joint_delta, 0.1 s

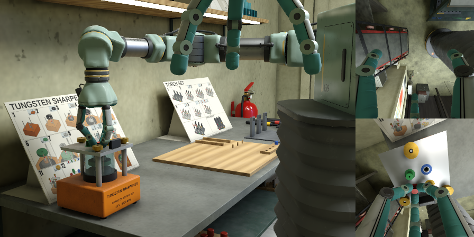R joints 90 21 -87 62 -129 113 -8, 626 -156 178, 0 0 -100, -98 -22 0, 11, tips 0 -13 147, 11 6 147, -12 7 147. L joints -10 125 28 116 -86 105 -86, 346 359 386, 0 0 -100, 0 -100 0, 142, tips 0 82 147, 71 -41 147, -71 -41 147. Torso joints 442. Base. Camera 411 849 397, 2 -99 -16, -100 -2 0

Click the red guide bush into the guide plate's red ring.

R503501500503501503500489t500506497i493496496m507496496 L501499500501500500500500 B500500500
